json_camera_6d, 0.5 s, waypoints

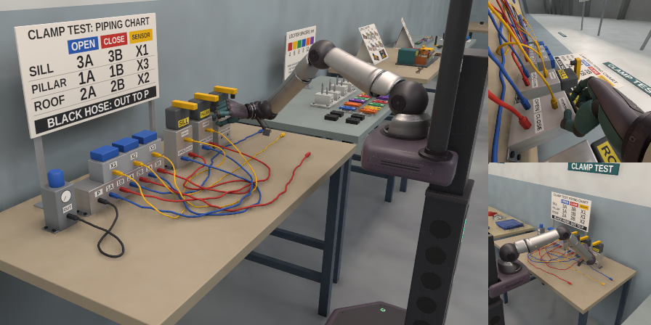R -117 -153 1871, -92 37 13, -26 -31 -91, 10, tips 18 29 107, 18 65 108, 6 44 74, -10 40 66, -21 39 59. Base. Camera 671, 2 -93 -37
{"arm": {"position": [-0.117, -0.153, 1.871], "rotation": [0.297, 0.873, -0.386, -0.261, -0.315, -0.912], "gripper": 0.010, "thumb": [0.018, 0.029, 0.107], "index": [0.018, 0.065, 0.108], "middle": [0.006, 0.044, 0.074], "ring": [-0.010, 0.040, 0.066], "little": [-0.021, 0.039, 0.059]}, "base": [0.000, 0.000, 0.000]}

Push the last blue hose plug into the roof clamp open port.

{"arm": {"position": [-0.001, -0.159, 1.839], "rotation": [0.300, 0.872, -0.386, -0.260, -0.314, -0.913], "gripper": 0.013, "thumb": [0.017, 0.027, 0.107], "index": [0.017, 0.066, 0.108], "middle": [0.006, 0.044, 0.073], "ring": [-0.010, 0.040, 0.066], "little": [-0.021, 0.039, 0.059]}, "base": [0.000, 0.000, -0.001]}
